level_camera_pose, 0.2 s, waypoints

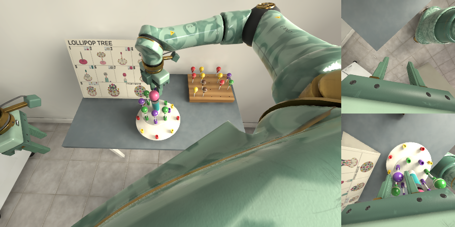R -60 437 370, -2 100 2, 69 3 -72, 32. L -396 404 134, 0 100 0, 57 0 -82, 48. Base. Head -33 60. Camera 638, 0 86 51, 100 0 0
R485609342498600502569503428032 L401601283500600500557500418048 B500500500 E500500

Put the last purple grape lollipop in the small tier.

R485608342 E501500
